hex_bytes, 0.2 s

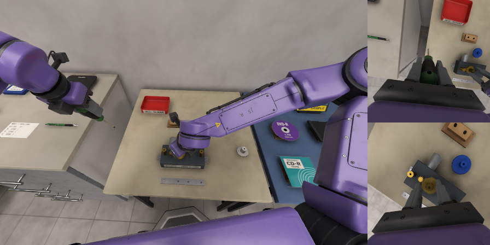R -21 485 246, -24 94 26, 74 0 67, 36. L -292 321 296, 2 95 31, 100 0 -5, 35. Base. Head -8 52. Camera 575, 0 79 62, 100 0 0

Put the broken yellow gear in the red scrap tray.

7E98018478008008009E2800800800800800800BA9800800800800800
